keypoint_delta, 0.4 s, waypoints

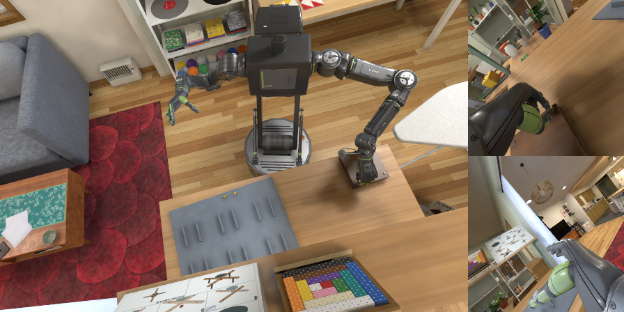R -356 1015 657, 54 8 -84, -78 -32 -54, 96, tips 15 -12 123, 21 106 124, 4 106 125, -13 107 122, -28 104 102. L 409 1312 422, 0 100 0, -18 0 98, 0, tips 16 -42 121, 21 -55 123, 6 -44 71, -10 -40 63, -21 -39 57. Base. Camera 2226, -12 91 40, 99 14 0

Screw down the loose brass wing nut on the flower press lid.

R499501500501499499501499499 L500502501510499499487499502t500501501i496502500m500500495r500500496l500500497 B500500500
